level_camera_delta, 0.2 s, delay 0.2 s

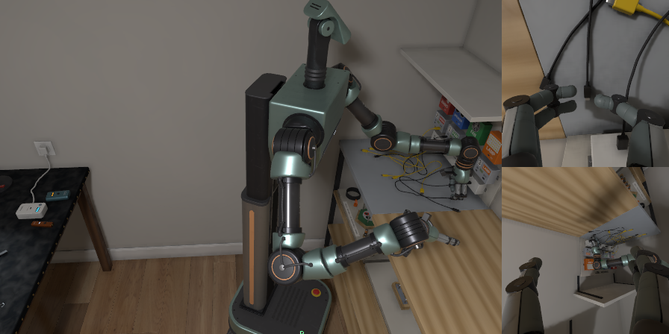R 511 811 779, 58 58 58, -71 0 71, 126, tips 0 -75 146, 12 74 147, -12 74 147. L 845 1066 1220, 5 100 0, 11 0 99, 23, tips 0 21 130, 12 -19 131, -12 -19 131. Base. Camera 1096, 0 60 80, 100 0 0

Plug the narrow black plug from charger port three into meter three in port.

R500500500t500500500i500500500m500500500 L500503500500499500501t500500501i500500500m500499500 B500500500
